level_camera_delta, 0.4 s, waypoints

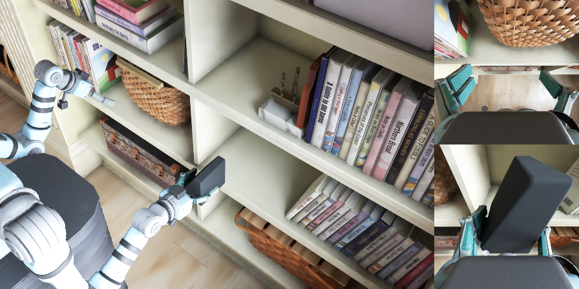R -46 1082 794, 61 27 74, 77 0 -64, 75. L -387 1009 1098, 39 79 47, 77 0 -63, 120. Camera 1761, 0 75 66, 100 0 0

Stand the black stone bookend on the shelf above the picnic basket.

R559534582500500499490 L499500499500500500500
